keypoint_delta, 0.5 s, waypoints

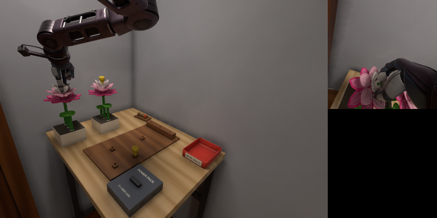R -369 178 582, -1 100 0, -41 -1 91, 35, tips 12 12 104, 20 60 105, 5 59 105, -9 36 47, -18 35 43. Base. Camera 402, 3 38 92, 100 -7 0

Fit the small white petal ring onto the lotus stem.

R500501500507500482491500518t500488500i500514500m501514500r500500501l500500501 B500500500
